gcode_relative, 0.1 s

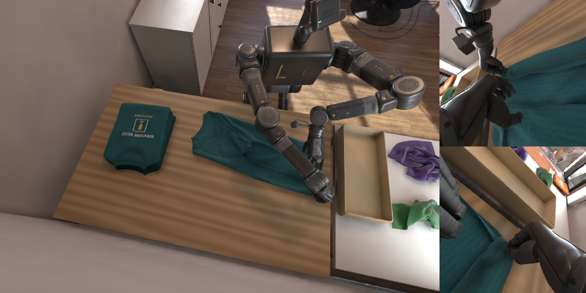R 620 91 20, -2 -14 -99, 19 97 -14, 0, tips 14 40 124, 22 51 126, 3 49 127, -13 47 121, -27 49 109. L 456 59 57, 0 0 -100, -100 -7 0, 44, tips 15 -17 124, 21 -76 125, 4 -77 125, -13 -76 121, -27 -79 109. Base. Camera 842 -348 1070, -40 0 -92, 2 100 -1

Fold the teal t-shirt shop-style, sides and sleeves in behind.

T2 G91 G1 X0.2 Y0.2 Z-7.5 A0.0 B0.0 C0.0 S44.1
